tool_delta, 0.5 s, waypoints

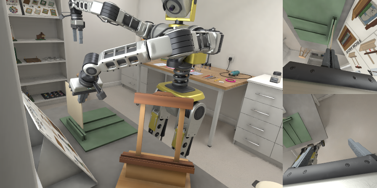R -387 136 1243, 0 100 0, -55 0 84, 110. L -229 316 737, -35 82 45, -79 0 -62, 3. Base. Camera 525, 2 35 94, 100 -5 0

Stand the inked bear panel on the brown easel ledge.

R500500500 L489516443518514566497
